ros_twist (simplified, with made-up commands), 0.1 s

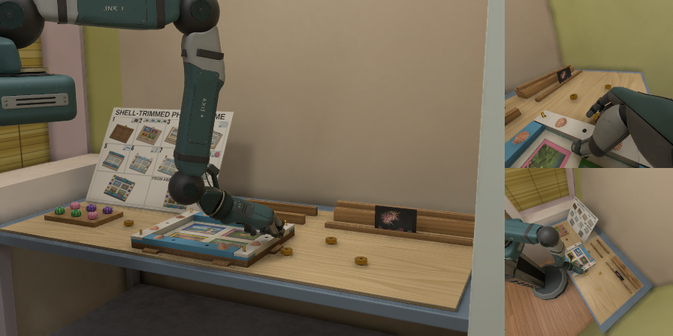R 551 -120 852, 63 34 -70, 48 -88 1, 33, tips 14 12 124, 15 78 126, 7 44 74. Base. Camera -268 -1136 1259, 60 78 -19, 79 -61 -1

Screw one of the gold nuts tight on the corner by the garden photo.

twist: {linear: {x: 0.001, y: -0.005, z: 0.114}, angular: {x: 0.00, y: 0.00, z: 0.00}}
gripper: {position: 0.030}
thumb: {thumb_x: 0.000, thumb_y: 0.000, thumb_z: 0.000}
index: {index_x: 0.000, index_y: 0.000, index_z: 0.000}
middle: {middle_x: 0.000, middle_y: 0.000, middle_z: 0.000}
cmd_vel: {linear: {x: 0.000, y: 0.000}, angular: {z: 0.00}}
